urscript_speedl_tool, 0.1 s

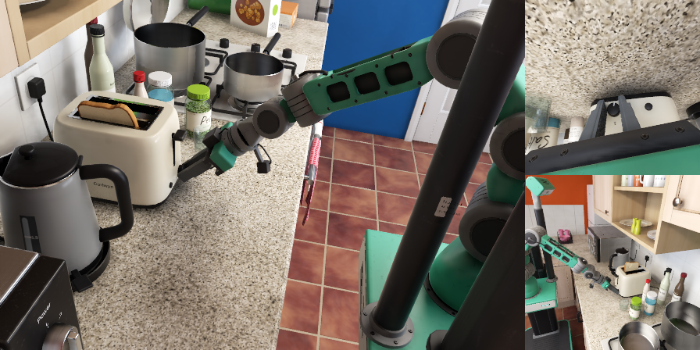R -109 626 863, -68 70 19, -16 11 -98, 23. Camera 661, 6 58 81, 99 -10 0

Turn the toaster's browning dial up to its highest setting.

speedl(in_tool([0.000, -0.002, 0.000, -0.22, 0.00, 0.20]), a=5)
rq_move(215)
